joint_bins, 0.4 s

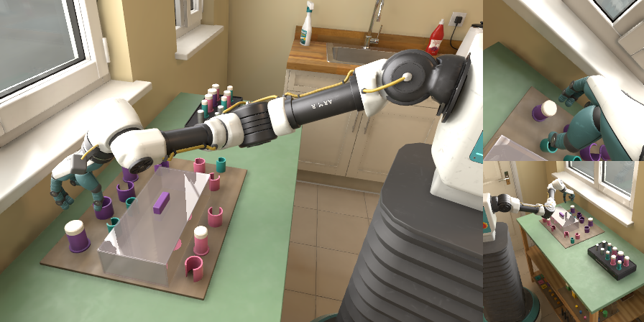R joints 20 59 78 26 -81 55, 430 -687 145, -1 0 -100, 40 -92 -1, 52, tips 15 13 124, 23 80 126, 7 80 125, -10 40 66, -21 39 60. Torso joints 378. Base. Camera 709 -142 616, -72 -42 -55, -53 85 5

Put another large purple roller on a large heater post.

130 126 127 126 127 127 139 128 128 128 128 128 128 128 128 128 128 128 128 128 128 128 128 129 130 130
